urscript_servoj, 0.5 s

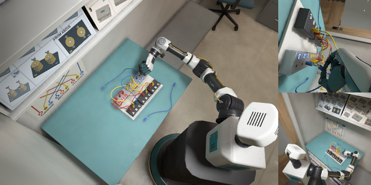R joints 26 58 72 120 -87 -142, 510 -437 109, 78 36 -51, -38 92 7, 2, tips 19 34 107, 19 57 108, 7 44 65, -10 42 58, -22 41 53. Torso joints 340. Base. Camera 446 237 1272, 3 -41 -91, -98 -18 5
servoj([0.4522, 1.0184, 1.2481, 2.0924, -1.5105, -2.4733])
rq_move(251)
set_thumb([0.019, 0.034, 0.107])
set_index([0.019, 0.057, 0.108])
set_middle([0.007, 0.044, 0.065])
set_ring([-0.010, 0.042, 0.058])
set_little([-0.022, 0.041, 0.053])
set_torso([0.340])
set_base([0.000, 0.000, 0.0000])

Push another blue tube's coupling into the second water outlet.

servoj([0.3963, 0.9908, 1.2166, 2.1184, -1.4317, -2.6692])
rq_move(255)
set_thumb([0.019, 0.037, 0.106])
set_index([0.019, 0.054, 0.106])
set_middle([0.007, 0.044, 0.066])
set_ring([-0.011, 0.042, 0.058])
set_little([-0.021, 0.041, 0.053])
set_base([0.000, 0.000, -0.0001])
